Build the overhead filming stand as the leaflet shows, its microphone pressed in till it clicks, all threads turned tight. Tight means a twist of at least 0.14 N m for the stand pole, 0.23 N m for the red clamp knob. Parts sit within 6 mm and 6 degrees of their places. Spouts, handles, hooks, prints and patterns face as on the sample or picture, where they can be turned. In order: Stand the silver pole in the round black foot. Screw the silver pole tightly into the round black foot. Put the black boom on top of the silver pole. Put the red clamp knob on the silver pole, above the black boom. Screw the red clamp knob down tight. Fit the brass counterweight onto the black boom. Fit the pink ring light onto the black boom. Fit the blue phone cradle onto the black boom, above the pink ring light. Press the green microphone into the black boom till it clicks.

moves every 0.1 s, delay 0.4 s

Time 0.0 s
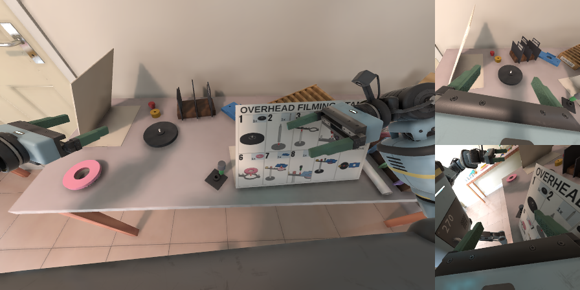C551 R547564309408539490501527596110e623586256 L413562320523537590596508472110e354536209 E495551

hold
R500497500 L500497500
R500491500e504487498 L500490500e500492499
R500483500501500500500e506475496 L500482500501500500500e500485499
R501475500e506468496 L500475499e500481498
R500471499e504468498 L500471499e500483498
R500470500501500500500e503468499 L500470500500500500500e500486498
R500473500e502470498 L500473500501500500500e501489499
R500477500e501472496 L500477500e501490499
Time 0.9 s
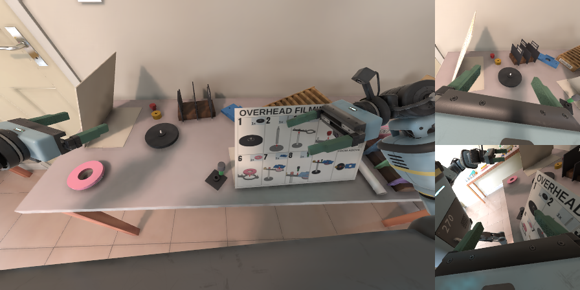C551 R546564311408539490501526596110e625584258 L413561322523536590596509472110e354537211 E495551

R500478500e500473495 L500478499e501491499
R500478500e500472495 L500478500e502491499
R500480500e500473494 L500481500e502491499
R500481500e499474494 L500482500e503491499
R500487500499500500500e498476493 L500487500499500500500e504492499
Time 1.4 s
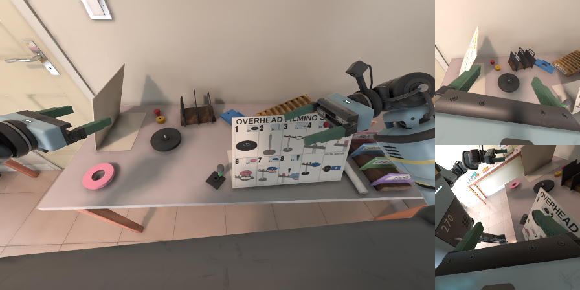C551 R546563317408539490500525597110e625584263 L413561328523535591596509472110e353545216 E495551

R500495501e498480492 L500496501498500500500e504495500
R500503502498500500500 L500504501498500500500e503498501
L500506501
hold
hold
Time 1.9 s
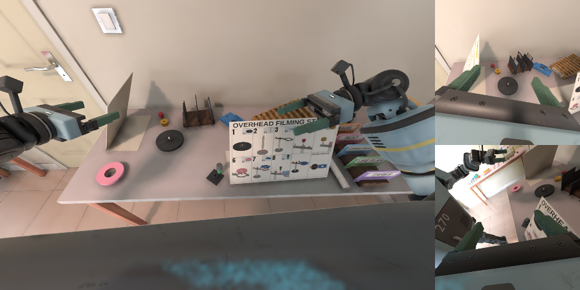C551 R545568329408538490500526597110e623582271 L411566340523536590596509472110e354554228 E495551

hold
E496497
E476486
E447468
E419451
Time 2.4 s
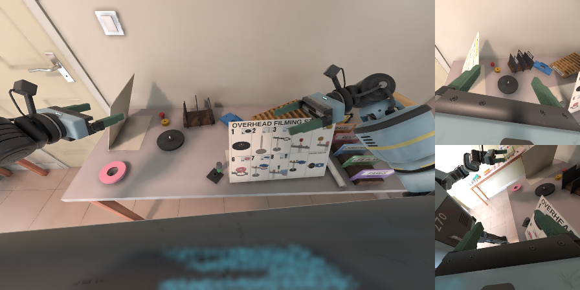C551 R545570330408538489500528596110e623583272 L411568341523537590596508472110e354555229 E495551

E409444
E422452
E451470
hold
hold
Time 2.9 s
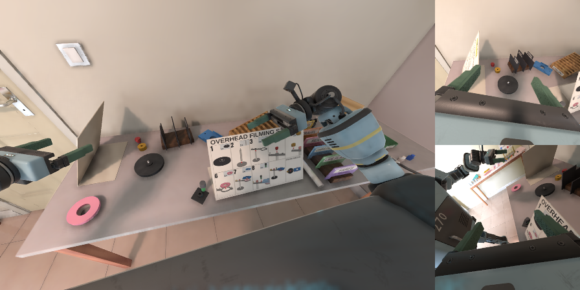C541 R516574336415538465474528593110e607586302 L384571311498537593600508499110e360558187 E479541

hold
hold
hold
hold
R504503501501502499460
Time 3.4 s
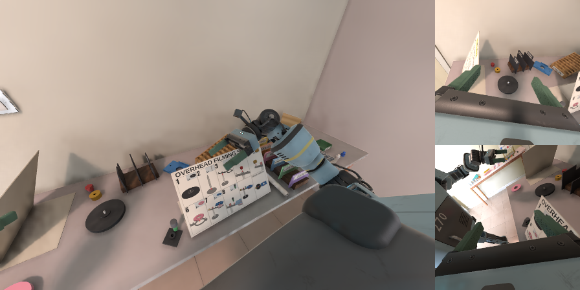C535 R497576337422538451459527587110e593588318 L372574289482537591598508516110e369561163 E470535

R509507503501505499460
R517514506501509498460
R524519509502513497460
R530524512503516497461
R532527512503517497500e538493467
R534529513502518496500e531499465
R535529514502518496500e526503463
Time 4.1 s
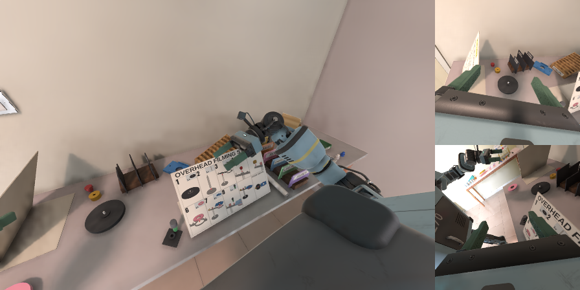C535 R502581338418541459468527591073e603587312 L372574289482537591598508516110e369561163 E470535

R535529513503518496500e521506463
R535529513503518496500
R536529513502518496500
R536528513502518496500
R536529514502518496500
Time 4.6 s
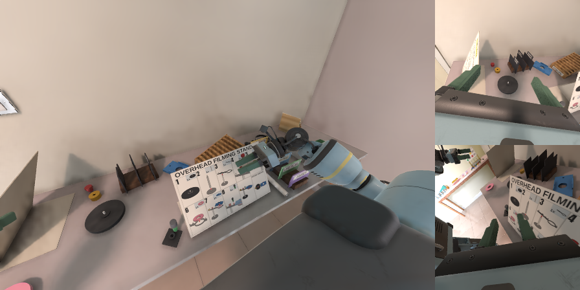C535 R520595346413548489501523597041e619587293 L372574289482537591598508516110e369561163 E470535

R536529514503518496500
R537529513503518496500
R538528513503518496500
R538528513502518496500
R538528513502519496500
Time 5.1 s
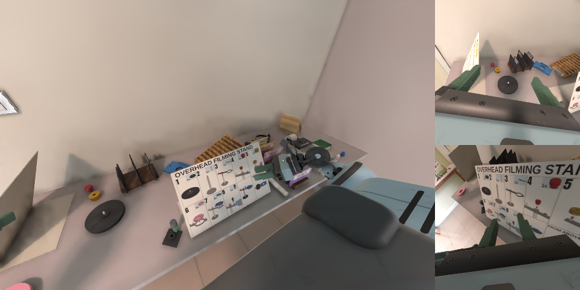C535 R538609352417553517531518593041e623592277 L372573289482537591598508516110e369560163 E470535

R538528513503518496500
R539528513503518496500
R539528512503518497500
R538527512502518497500
R535525511502517496500
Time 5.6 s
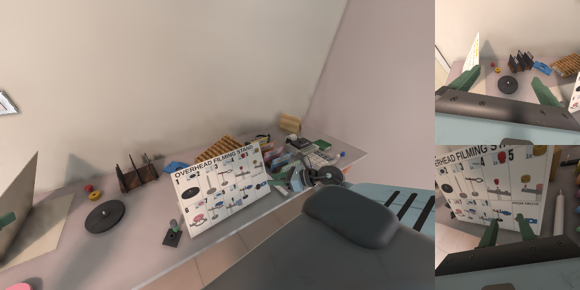C535 R560626359434557549564510576041e622598259 L372574289482537591598508516110e369561163 E470535

R531521509502515497500
R523516506502511498500
R514510504501507498500
R506504502
R502501501500501500500
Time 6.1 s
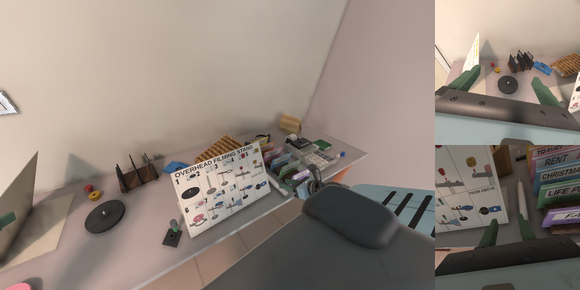C535 R580640366456558569585502552041e618603252 L372573289482537591598508516110e369561163 E470535

hold
hold
hold
hold
hold
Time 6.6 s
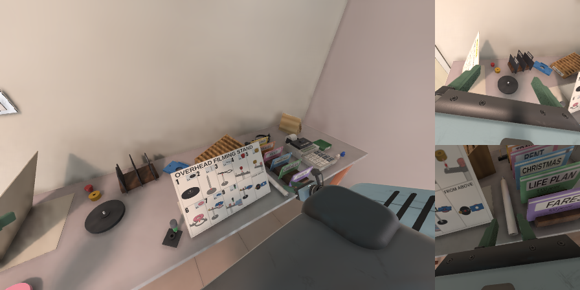C535 R586644367464558573590500545041e616605251 L372573289482537591598508516110e369561163 E470535

R501505500
R501510500
R501517502500499500500
R500523505
R498524507
R497522507
R497517506
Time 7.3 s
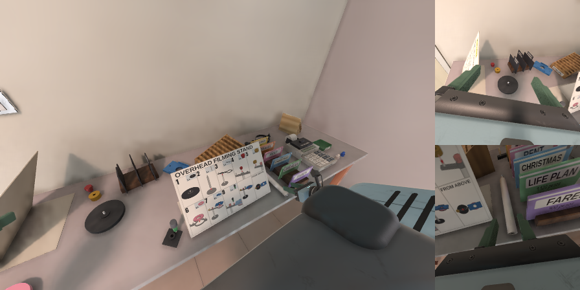C535 R586648367463558573589500545041e616606252 L372573289482537591598508516110e369561163 E470535

R498513504
R499509503
R500505502
hold
hold
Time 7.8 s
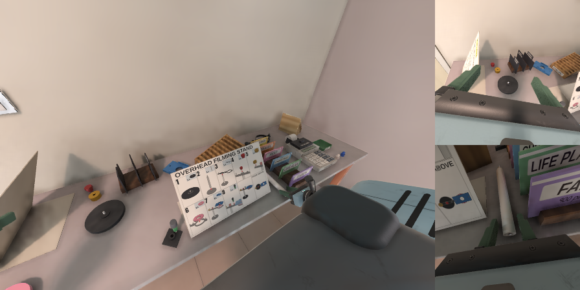C535 R584658370463558573589500546041e612609256 L372573289482537591598508516110e369561163 E470535

hold
R500500500500500500460
hold
hold
hold
hold
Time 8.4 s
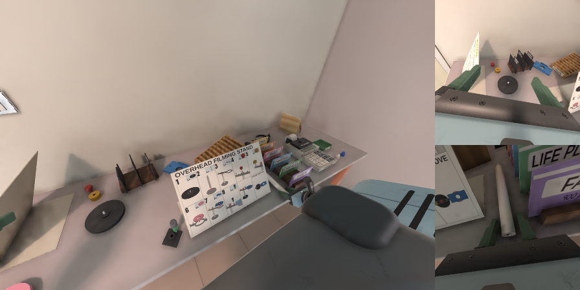C535 R584659371463558573589500546036e612609257 L372573289482537591598508516110e369561163 E470535

hold
R500498500 L500500500500500500460
R500495499 L500500500500500500460
R501489498 L500500500500500500460
R501482497 L500500500500500500460
R502476494 L500500500500500500466
R503472492
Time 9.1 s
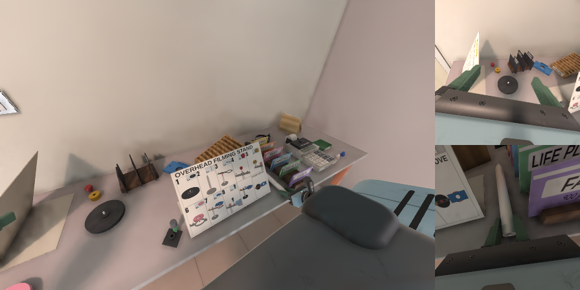C535 R584659371463558572589500546026e612609256 L372574289482537591598508516103e369561163 E470535

R504472491
R504474491
R503481493
R502488496
R501494499
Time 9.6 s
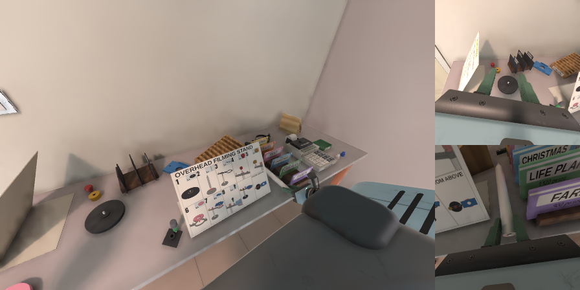C535 R586648368463558573589500545026e616605252 L372573289482537591598508516048e369561163 E470535

hold
hold
hold
L501500501500500499500
L502501505502500498500
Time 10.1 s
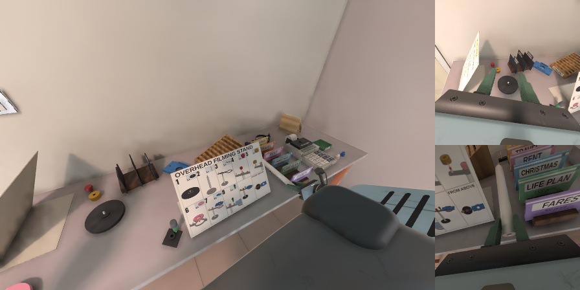C535 R587641365463558573589500545026e618603249 L372574289482537591598508516048e369561163 E470535

L504503510504501495500
L507504515506502493500e499511511
L511504520508502490500e499514515
L516505526510503488500e499519520
L522507530511505486500e500524525
L530508533511507485500e502526529
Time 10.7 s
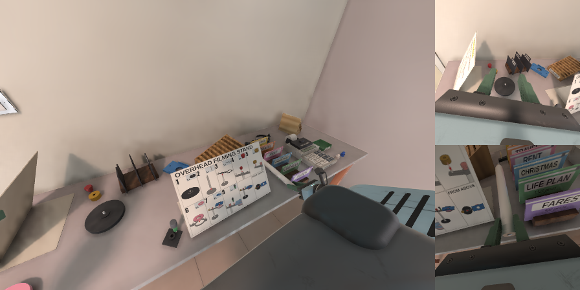C535 R587641365463558573589500545026e618603250 L374575293486533593599501515048e369564166 E470535

L538508536511509484500e503527533
L546507537511512483500e505526538
R500500499 L556510537510515482500e508526541
L566507535509517483500e511523544
L575508531507520484500e514521547
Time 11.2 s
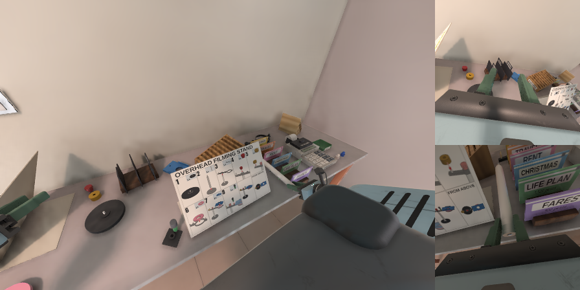C535 R587641366463558573589500545026e618603250 L387578310503516599596473502048e369577180 E470535

L582509526505523485500e516519548
L587508519503524486500
L590508511501525489500
L589509503500526492500e520506545
L586510496498527494500e522505542
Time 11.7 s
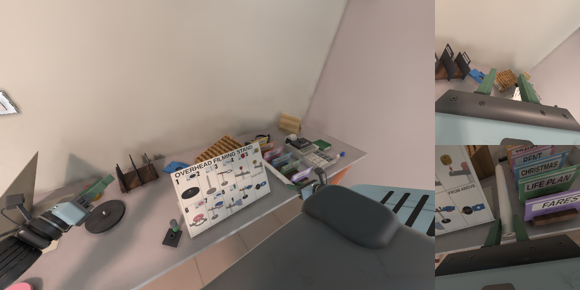C535 R587641365463558573589500545026e618603250 L424582327538496593578448466048e375589204 E470535

L583513489496526496500e523502539
L575513485495524499500e522498535
L564514482495522500500
L554514482496519501500
L544512483496516502500e515497522
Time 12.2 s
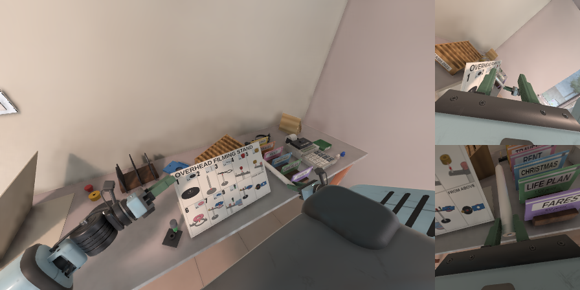C535 R587641365463558573589500545026e618603249 L471588328575488565545437437048e387593228 E470535

L533510485497512503500e512497516
L522508489498509503500e508497511
L512503493499505502500
hold
hold
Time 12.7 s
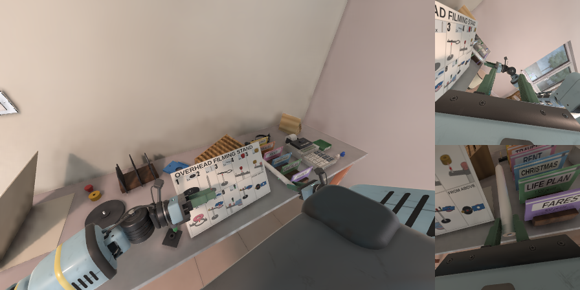C535 R587641365463558573589500545026e618603249 L498595319592494538525433430048e396592241 E470535

hold
hold
R502496496 L500500500
R505491490
R509483481
R513476474 L500500500
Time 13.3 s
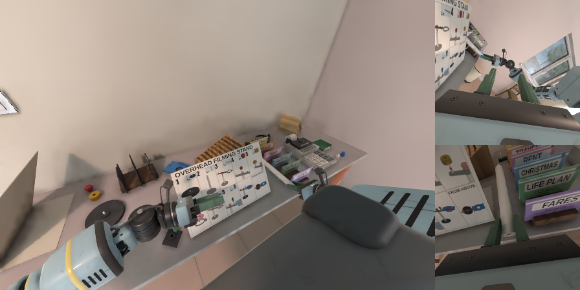C535 R587641365463558573589500545026e618603249 L501595318594496534523432430048e397591242 E470535

R516469467502499501500
R517467464502498502500
R513467464504496504500
R506470466506493505500
R493475470508491507500
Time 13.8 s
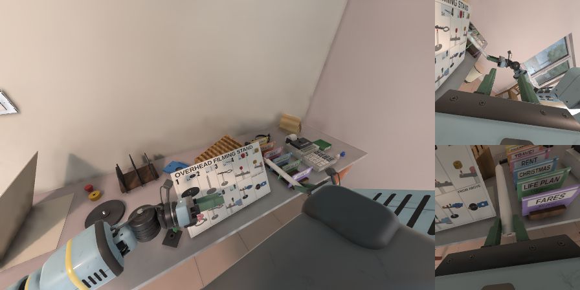C535 R592632356463558573589500545026e620599242 L501596318594496534523432430048e397591242 E470535

R477481474509489509500
R462489477509489510500
R451494479509489510500
R447496480509488510500
R446496480510488511500
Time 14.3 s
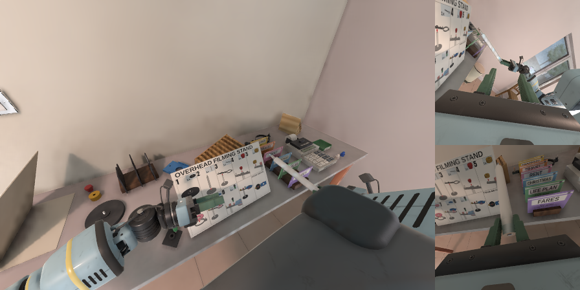C535 R594617338450547572583503556026e618592223 L501596318594496534523432430048e397591243 E470535

R447496481510488511500
R447496480509488510500
R447495480509488510500
R448495479509488510500
R452496481508489509500
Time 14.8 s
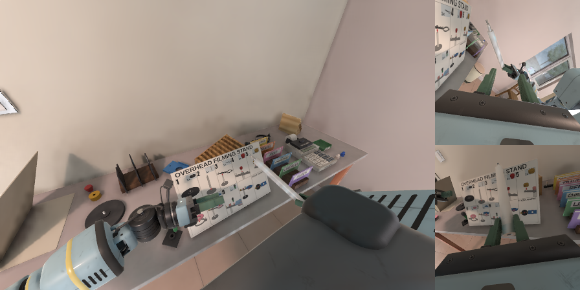C535 R564613326426521564566506575026e601605214 L501596318594496534523432430048e397591242 E470535

R459497483507490508500
R471498488505493506500
R483499492503496503500
R492499496502498502500
R497500499
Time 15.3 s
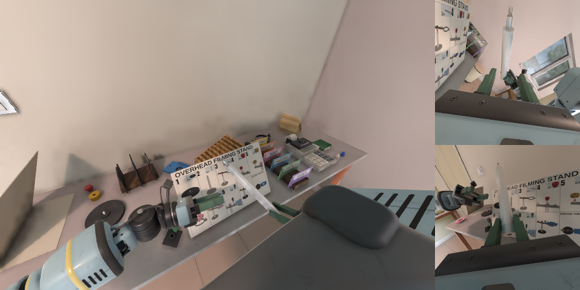C535 R538611315412498548548503588026e587612212 L501596318594496534523432430048e398591242 E470535

hold
hold
hold
hold
hold
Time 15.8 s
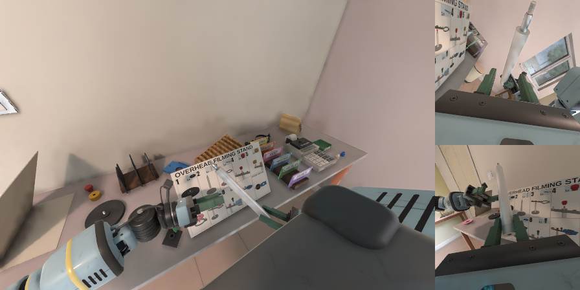C535 R533611313411494545545502589026e584613212 L501596318594496534523432430048e397591242 E470535

L503499501500501500500
L508497503
L515495506500501501500
L520494508
L522494508500500501500
L520496507500500501500
L517497506
L514499505
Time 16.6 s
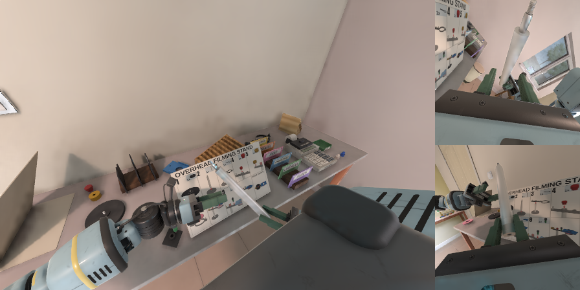C535 R533611313411494545545502589026e585613212 L506594319594497533522433429048e401590247 E470535

L510500503
L506500502
hold
hold
hold
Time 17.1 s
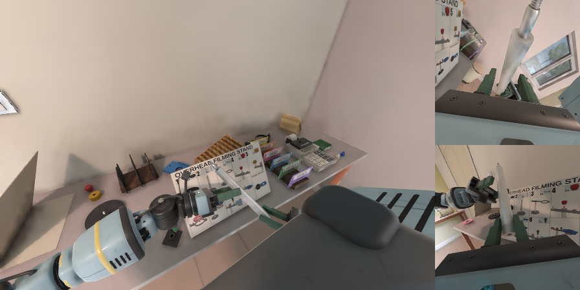C535 R533611313411494545545502589026e585613212 L515592323595498533523433429048e407589252 E470535

L501500501500500500486
L503500502500500500460
L503500501500500500460
L501500500500500500468
hold
hold
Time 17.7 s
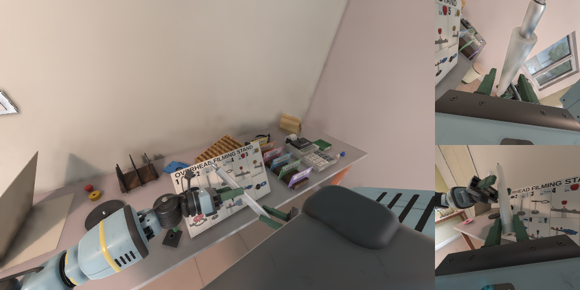C535 R533611313411494545545502589026e585613212 L517592324594498533523433430039e409589253 E470535

hold
R500500500500500500516
L499500500
R504500498 L494500499
R509500496 L486499498
R515501493 L473499496
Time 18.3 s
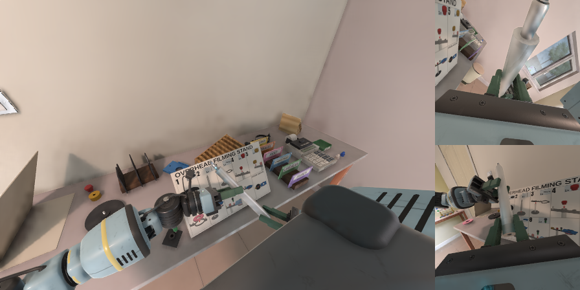C535 R533611313411494545545502589028e585613212 L517593324594498533523433430026e409589253 E470535

R518500493500500499500 L462499494
R512496500499500497500 L453500493
R502491510498499494500 L448500492
R488486522496499491500 L447500492
R477483532495499489500e533506543 L447500492501498500500e472495472
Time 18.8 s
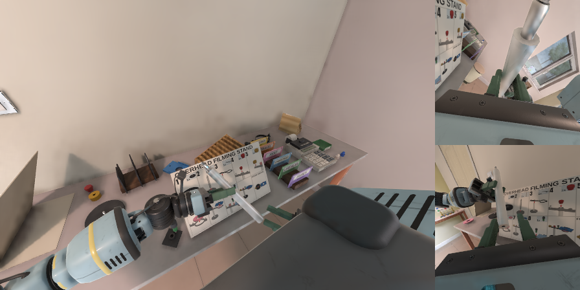C535 R539611311411495545545502589042e586611209 L506592322594498533523433430026e401588248 E470535

R471481537494499489500e535507559 L447500492502497500500e474495470
R469480538494499488500e535504571 L445500493503496500500e476496469
R469480538495499488500e528501580 L446500493503494502500
R470480538495499488500e517498587 L446500494503492503500
R471480538494500488500e507493590 L446500494503492504500
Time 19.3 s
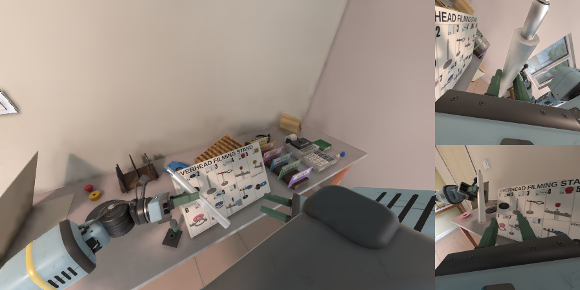C535 R532604324410513543543501590042e601612227 L478592318594498535525434429026e386586233 E470535

R471481538494500487500e499486590 L446502494502491506500
R471479538495499487500e495475590 L445501494501490507500
R472479538495499487500e498458586 L444500494501489508500
R476483535494500489500e494457572 L446503494500489509500
R480484530495500490500e483468555 L447501494500489510500
